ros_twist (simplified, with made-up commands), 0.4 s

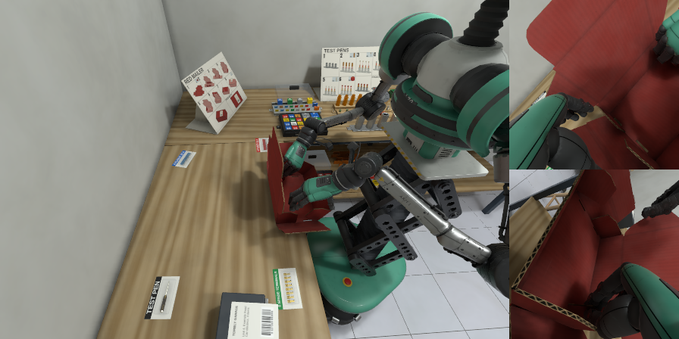R 421 -84 45, 55 -11 -83, 23 97 2, 0, tips 15 40 124, 21 51 126, 5 51 125, -12 51 120, -27 49 109. L 371 146 136, -2 0 -100, -97 25 2, 96, tips 15 12 123, 21 -105 124, 4 -106 125, -13 -107 122, -28 -103 103. Base. Camera 565 583 713, -3 -72 -69, -100 5 -1

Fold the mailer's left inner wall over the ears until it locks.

right_twist: {linear: {x: 0.000, y: 0.000, z: 0.000}, angular: {x: 0.00, y: 0.00, z: 0.00}}
right_gripper: {position: 0.000}
right_thumb: {thumb_x: 0.000, thumb_y: 0.000, thumb_z: 0.000}
right_index: {index_x: 0.000, index_y: 0.000, index_z: 0.000}
right_middle: {middle_x: 0.000, middle_y: 0.000, middle_z: 0.000}
right_ring: {ring_x: -0.001, ring_y: 0.004, ring_z: 0.003}
right_little: {little_x: 0.000, little_y: 0.000, little_z: 0.000}
left_twist: {linear: {x: -0.003, y: 0.104, z: 0.000}, angular: {x: 0.00, y: 0.02, z: 0.74}}
left_gripper: {position: 0.096}
left_thumb: {thumb_x: 0.000, thumb_y: 0.000, thumb_z: 0.000}
left_index: {index_x: 0.000, index_y: 0.000, index_z: 0.000}
left_middle: {middle_x: 0.000, middle_y: 0.000, middle_z: 0.000}
left_ring: {ring_x: 0.000, ring_y: 0.000, ring_z: 0.000}
left_little: {little_x: 0.000, little_y: 0.000, little_z: 0.000}
cmd_vel: {linear: {x: 0.000, y: 0.000}, angular: {z: 0.000}}
